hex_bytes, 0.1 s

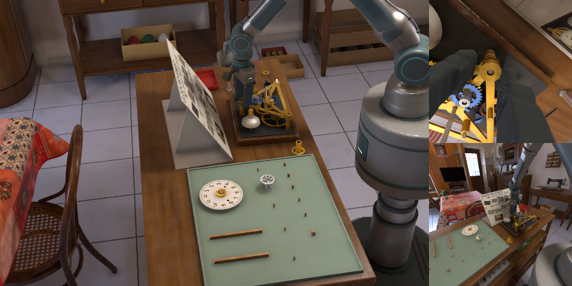R 38 1146 1737, -4 99 9, -48 -10 87, 31. Base. Camera 1242, -3 61 79, 100 5 0

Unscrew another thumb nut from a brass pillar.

800800800800800800FFF800800800
